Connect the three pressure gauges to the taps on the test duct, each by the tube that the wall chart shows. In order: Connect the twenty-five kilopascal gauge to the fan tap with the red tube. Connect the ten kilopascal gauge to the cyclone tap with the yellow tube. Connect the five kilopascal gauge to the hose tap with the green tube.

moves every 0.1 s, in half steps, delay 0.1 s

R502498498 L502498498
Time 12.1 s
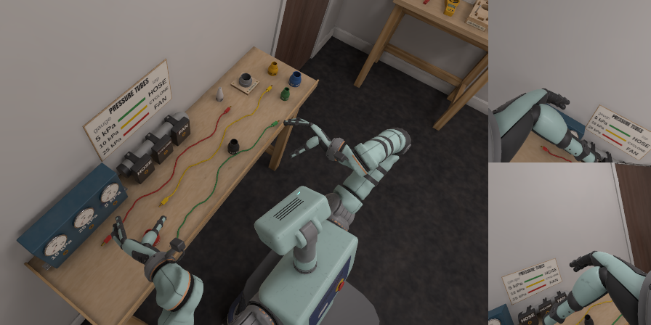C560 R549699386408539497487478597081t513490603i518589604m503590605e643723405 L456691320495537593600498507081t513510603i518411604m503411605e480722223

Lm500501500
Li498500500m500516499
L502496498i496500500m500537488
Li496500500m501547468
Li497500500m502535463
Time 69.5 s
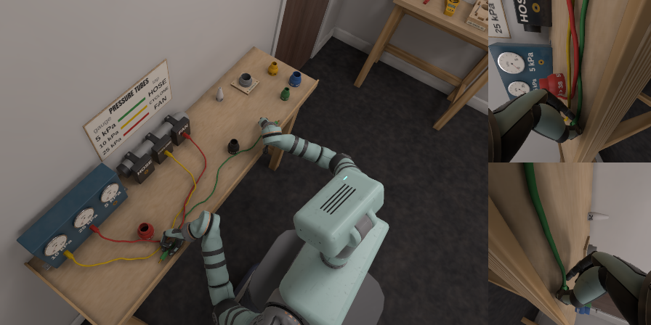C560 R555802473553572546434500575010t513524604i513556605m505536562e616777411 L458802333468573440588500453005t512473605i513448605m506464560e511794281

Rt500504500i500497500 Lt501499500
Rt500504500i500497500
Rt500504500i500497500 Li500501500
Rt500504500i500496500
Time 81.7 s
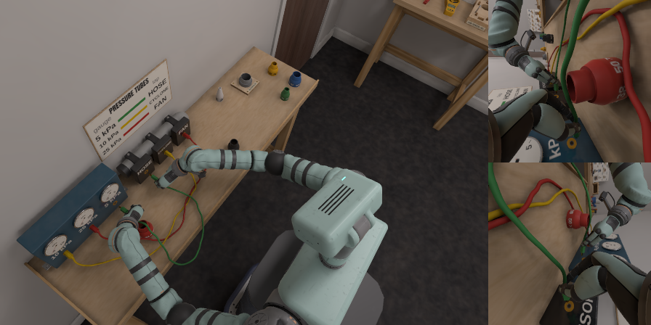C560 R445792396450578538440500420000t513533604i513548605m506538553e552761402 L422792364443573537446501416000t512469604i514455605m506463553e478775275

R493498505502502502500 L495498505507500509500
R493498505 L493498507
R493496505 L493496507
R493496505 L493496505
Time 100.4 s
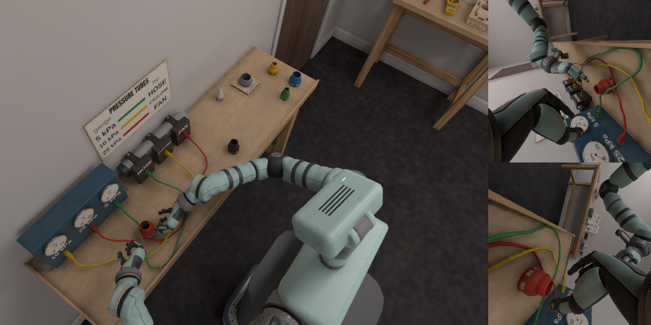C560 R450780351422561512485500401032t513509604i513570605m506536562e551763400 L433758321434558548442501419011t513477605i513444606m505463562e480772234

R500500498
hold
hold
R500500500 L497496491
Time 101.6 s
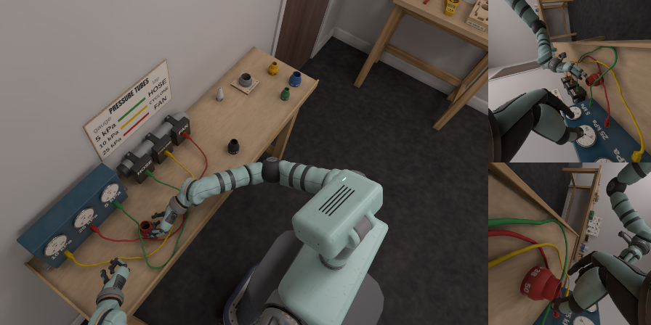C560 R443787350422561510488500401032t513509604i513570605m506536562e547763394 L422758306434558548442501419011t513477605i513444606m505463562e481769227

R492510501 L470496455
R494508501 L476496460
R493506503 L481496467
R496504501 L485496476
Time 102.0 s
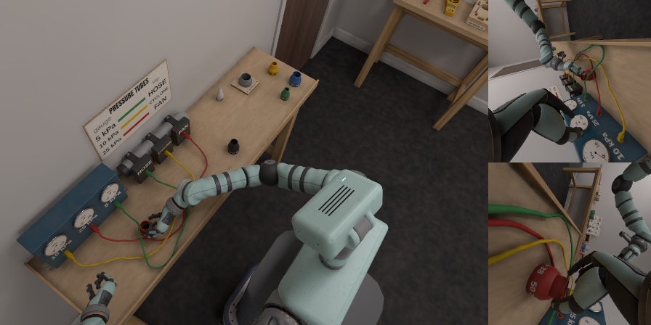C560 R441790351422561510488500401032t513509604i513570605m506536562e546763392 L416758297433557548442501419011t513477605i513444606m505463562e482768225

R498502502 L491496482
L495498491
R502496500
L504496501
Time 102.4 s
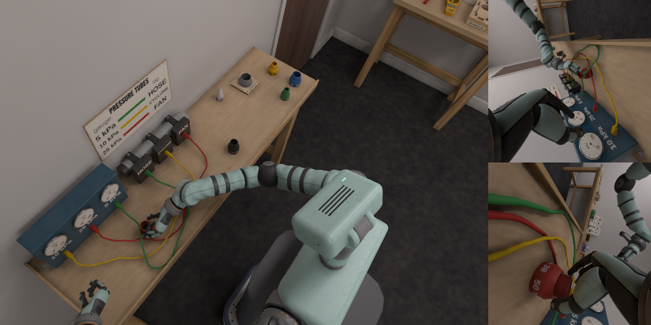C560 R440791351422562510488500401032t513509604i513570605m506536562e545763391 L413758293433557548442500418011t513477605i513444606m505463562e481766223

hold
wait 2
L504496503
hold
hold
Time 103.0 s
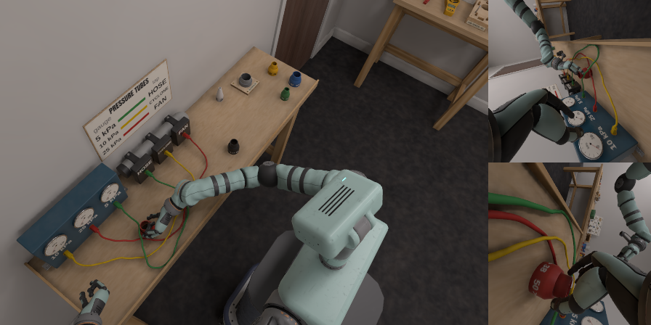C560 R440791351422561510488500401032t513509604i513570605m506536562e545763391 L413758293433557547442500418011t513477605i513444606m505463562e481766223

L504496501
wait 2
Rt500506500i500495500
hold
Rt500506500i500495500
Rt500504500i500495500
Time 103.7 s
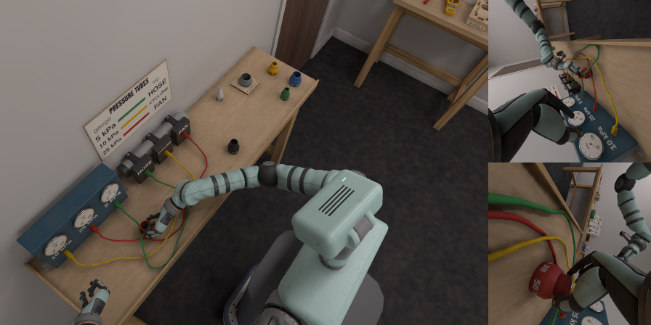C560 R440791351422561510488500401025t513513604i513566605m506536562e545763391 L413758293433557547442500418011t513477605i513444606m505463562e481766223

Rt500504500i500495500
hold
Rt500502500i500498500
Rt501507499i501494499m500501499
Rt500512498i501489498m500500497
hold
Rt500512498i501488498m500500497
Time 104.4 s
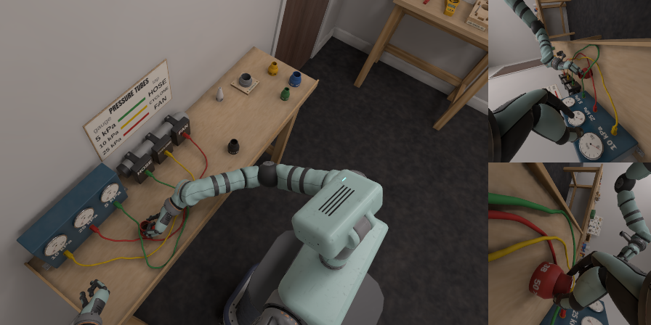C560 R440791351422561510488500401020t513517604i513562605m506536559e545763391 L413758293433557547442500418011t513477605i513444606m505463562e481766223

Rt501512498i501487498m500500497
R504494501500496500500
R504492501500492500500m500500497
R504490503500488500500
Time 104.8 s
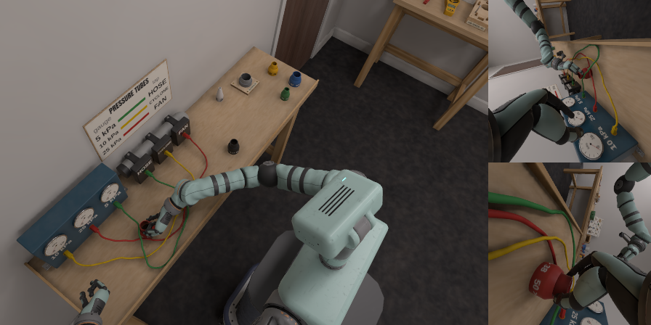C560 R440791351422562508490500401020t513517604i512561605m506536557e545763391 L413758293433557547442500418011t513477605i513444606m505463562e481766223

R506488503500480500500
R508490503500474500500i502488497m500501498
R509494505500472500500
R511496506500470500500
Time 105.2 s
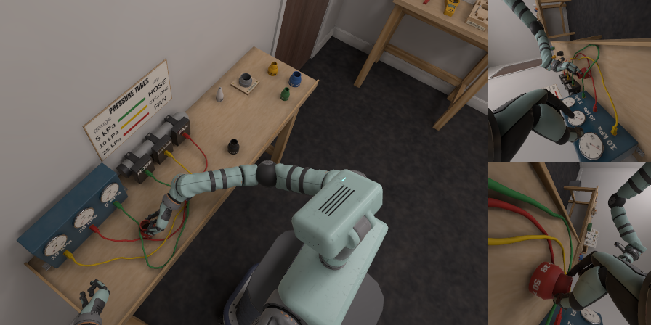C560 R441790351422562493508500400020t513517605i513561605m506537554e543760390 L413758293433557547442500418011t513477605i513444606m505463562e481766223

R512496504500470500500
R510498503500474500500
R508500503500480500500
R506502501500486500500
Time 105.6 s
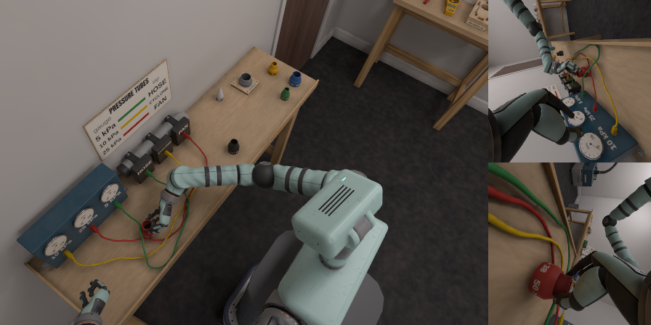C560 R442790352424562479527500404020t513517605i513561605m506537553e540758388 L413758293433557547442500418011t513477605i513444606m505463562e481766223

R504502501500490500500
R504502501500494500500
hold
hold
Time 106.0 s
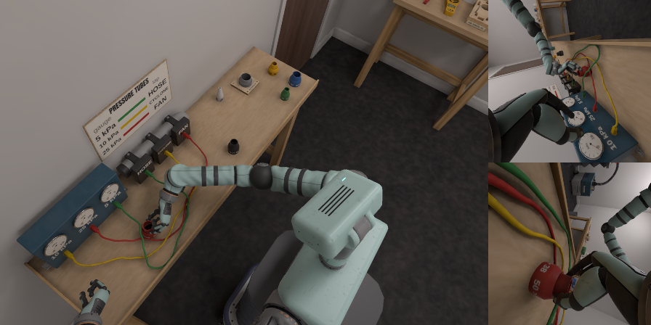C560 R442791352426562474533500406020t513517605i513561605m506537553e538756385 L413758293433557547442500418011t513477605i513444606m505463562e481766223

hold
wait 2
R506496501
hold
hold
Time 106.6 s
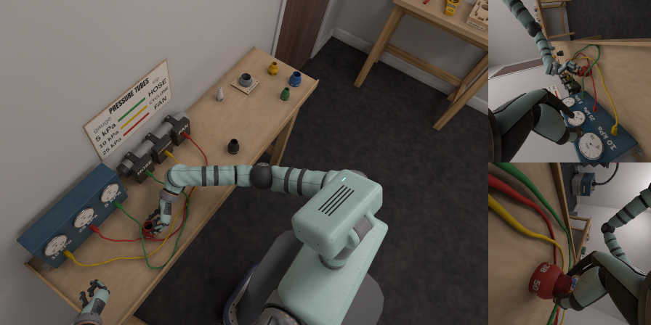C560 R442791352426562474533500406020t513517605i513561605m506537553e538756385 L413758293433557547442500418011t513477605i513444606m505463562e481766223

hold
Rt500507499i500494499
Rt500501500i500499500
Rt500499500i500501500
Rt500498500i500501500
Rt500498500i500502500
Rt500497500i500502500
Rt500492500i500508500m500499503
Rt500493500m500499506
Rm500499506
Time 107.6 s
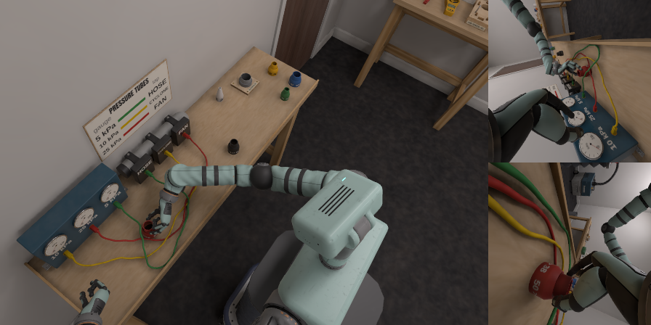C560 R442791352426562474533500406028t513512605i513566605m506537554e538756385 L413758293433557547442500418011t513477605i513444606m505463562e481766223

Rm500500505
Rm500500503
Rm500500502
hold
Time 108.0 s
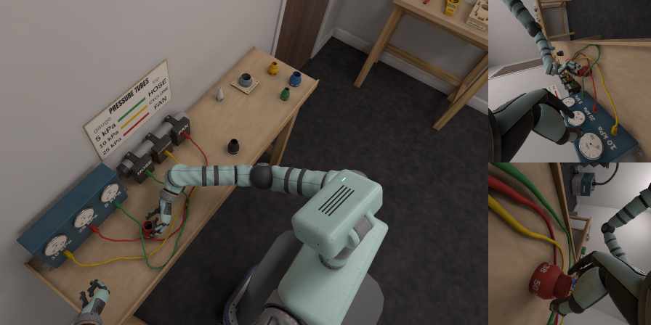C560 R442791352426562474533500406034t513507605i513571605m506536561e538756385 L413758293433557547442500418011t513477605i513444606m505463562e481766223

hold
R510490503
R521476507m500501501
R536460514500502500500
R549444522500508500500
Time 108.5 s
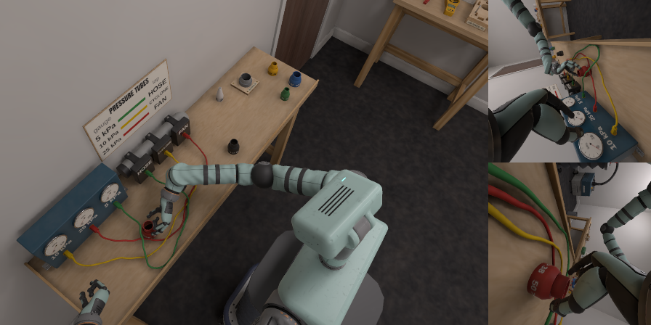C560 R444789352426562474533500405035t513507605i513571605m506536562e540757388 L413758293433557547442500418011t513477605i513444606m505463562e481766223

R555440526500518502500
R551448526500526502500
R547454525498532502500e554500559
R545454527497534504500
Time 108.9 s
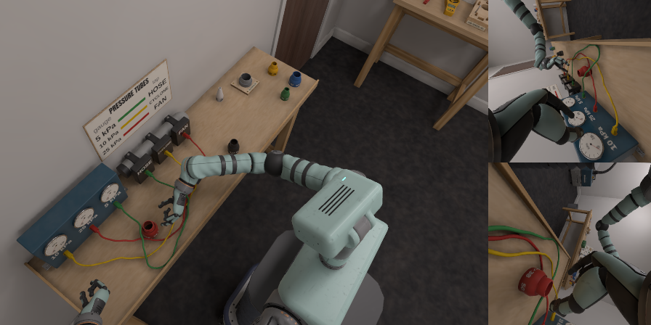C560 R456777359422561487517501401035t513507605i513571605m506537563e555760406 L413758293433557547442500418011t513477605i513444606m505463562e481766223

R545454527499534504500
R543456527499534504500
R543456527499532504500
R541456526500532502500
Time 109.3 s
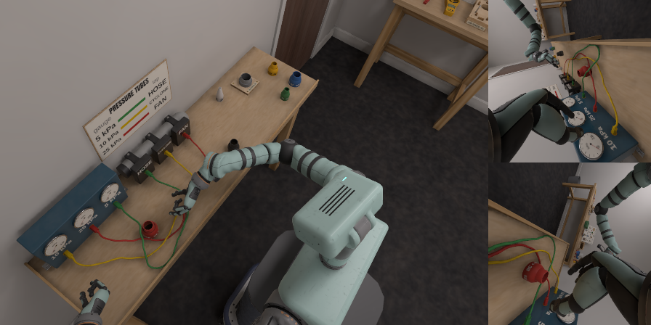C560 R464769364420559506493501400035t513507605i513571605m506537563e563759414 L413758293433557548442500418011t513477605i513444606m505463562e481766223

R537460524498530502500
R531466521498526502500
R526472516500520502500
R520480513500516500500
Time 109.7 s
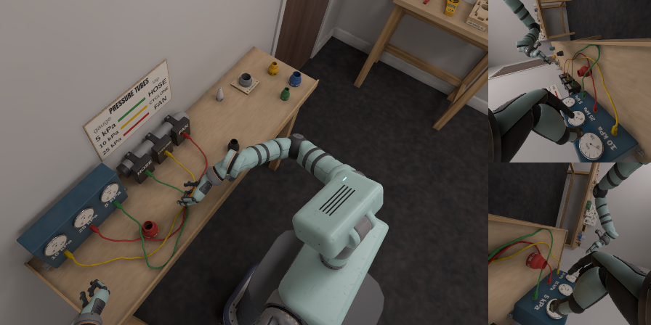C560 R472760371422558525469500405035t513507605i513571605m506537563e570757419 L413758293433557547442500418011t513477605i513444606m505463562e481766224

R513488508500510500500
hold
R504496501
hold
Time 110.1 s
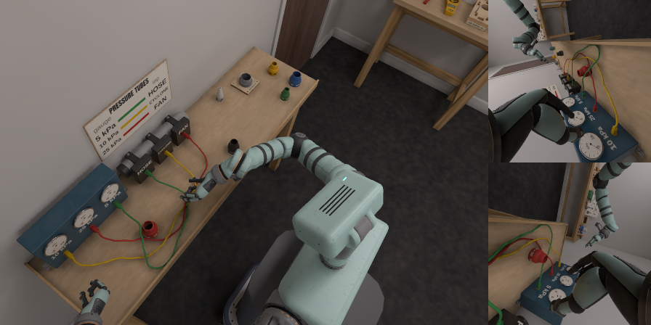C560 R474758372424557530464500407035t513507605i513571605m506537563e571757419 L413758293433557547442500418011t513477605i513444606m505463562e481766224

hold
hold
hold
hold
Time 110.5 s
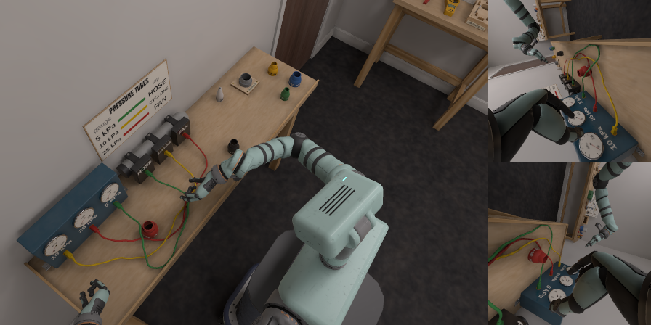C560 R474758372424557530464500407035t513507605i513571605m506537563e571757419 L413758293433557547442500418011t513477605i513444606m505463562e481766224

hold
hold
hold
hold
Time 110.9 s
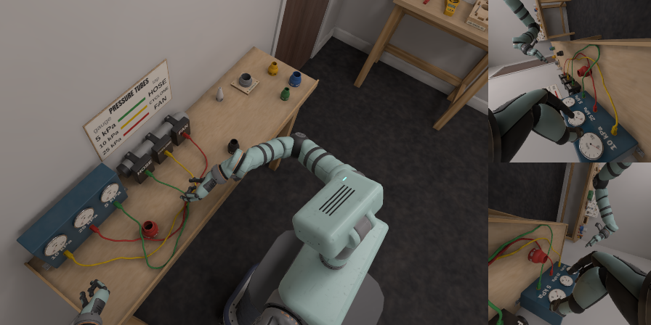C560 R474758372424557530464500407035t513507605i513571605m506537563e571757419 L413758293433557547442500418011t513477605i513444606m505463562e481766224

done
